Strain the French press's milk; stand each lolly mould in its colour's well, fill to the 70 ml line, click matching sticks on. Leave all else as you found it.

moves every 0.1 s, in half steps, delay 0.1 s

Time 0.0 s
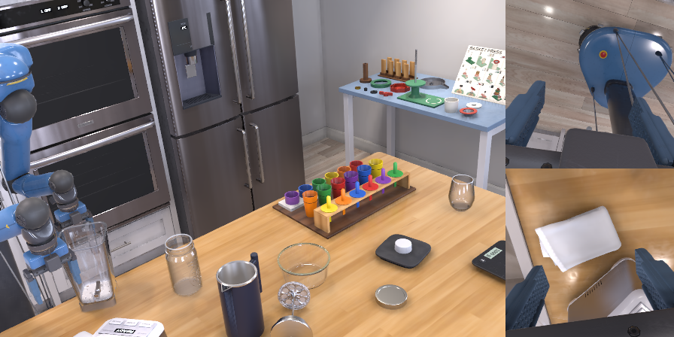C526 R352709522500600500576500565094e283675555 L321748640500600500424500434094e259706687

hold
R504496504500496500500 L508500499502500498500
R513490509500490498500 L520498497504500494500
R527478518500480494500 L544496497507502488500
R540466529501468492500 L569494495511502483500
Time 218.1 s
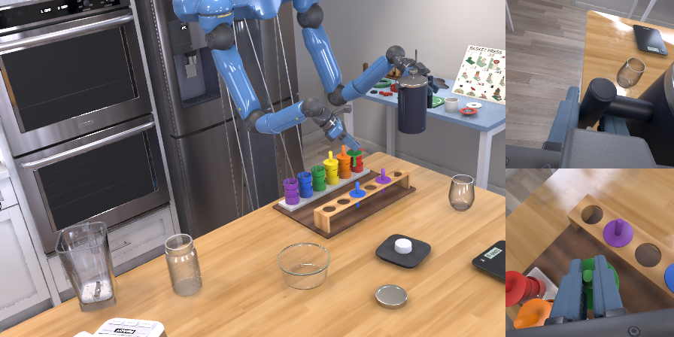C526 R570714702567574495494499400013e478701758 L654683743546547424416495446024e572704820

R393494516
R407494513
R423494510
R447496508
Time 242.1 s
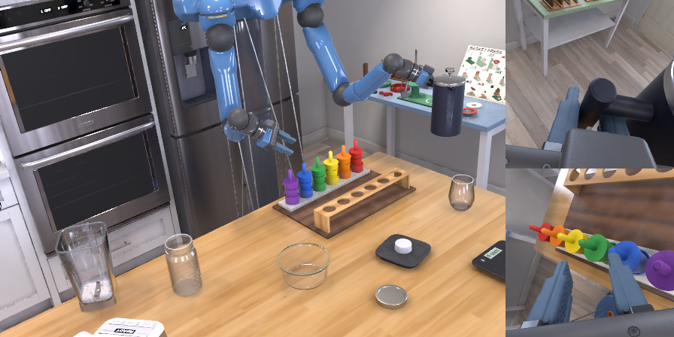C526 R513706699578561511472551419041e456706763 L665679733586547479482490402025e575696798

hold
L496494502
hold
B501497498
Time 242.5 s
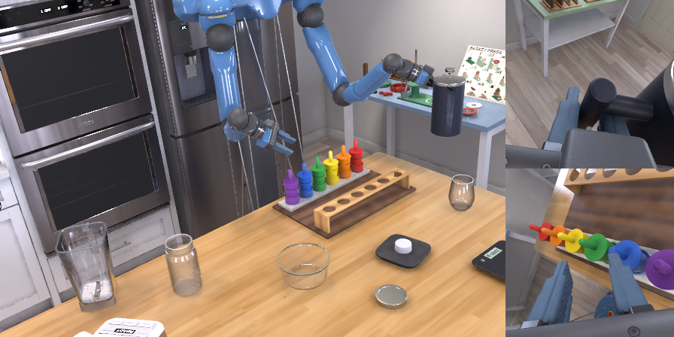C526 R513706699578561511472551419041e456706763 L665679733586547479482491402025e575696798

B504489492
B509478484
L486490493 B513467477
B517458470
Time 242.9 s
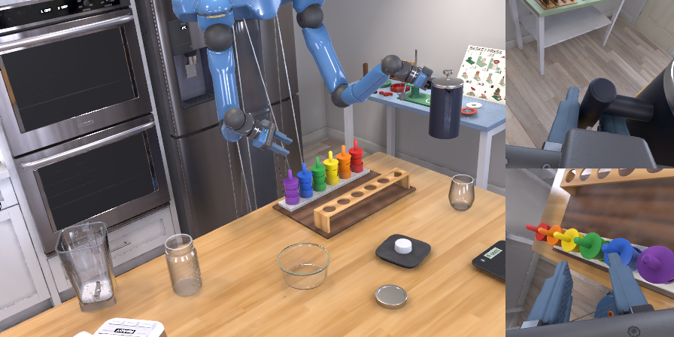C526 R508706696578562509469550419041e451706760 L661679726585547477479490403025e571696792

B519450464
B521444460
R494498502 B521442459
B521442458
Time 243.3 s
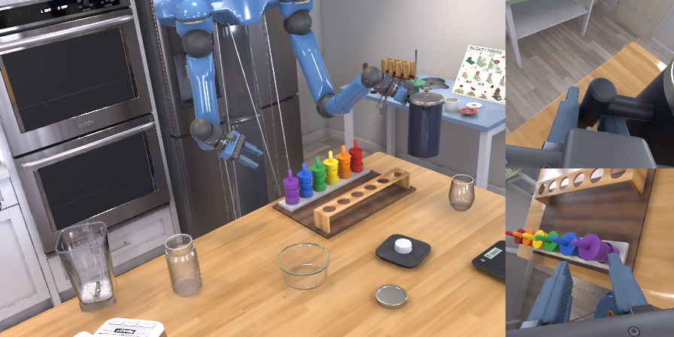C526 R477707676579561501461551423041e429706747 L632679689582547468469491405025e551696766

B521443459
B520448462
B517454467
B514463473
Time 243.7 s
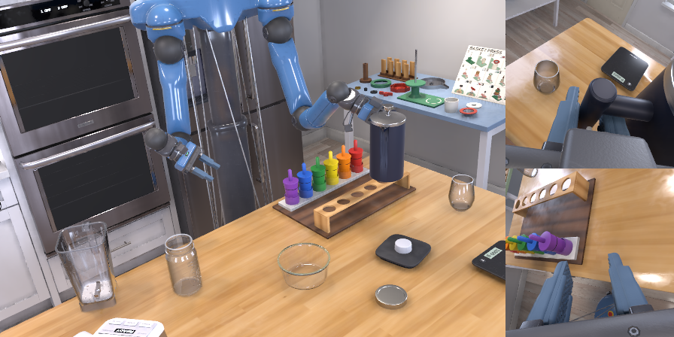C526 R440706659579561491452551429041e402706736 L595679653578547458457491410025e525696739

B511473480
B507484488
B503493495
B503496496
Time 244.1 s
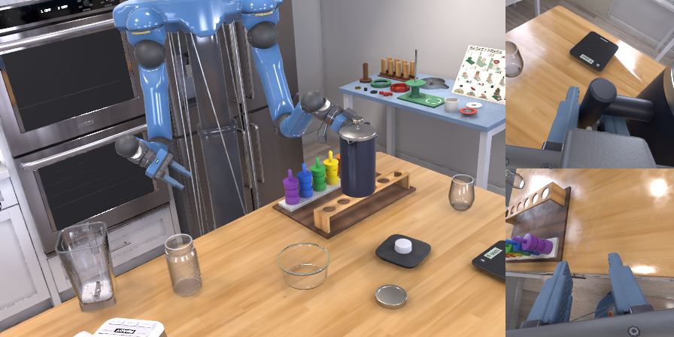C526 R420707652578561486448552432041e387706731 L574679635575547453452491413025e511696727

L505494508494500502500 B508491492
L496494500 B514483486
L483494489494500502500 B519477480
L477492486 B523471475
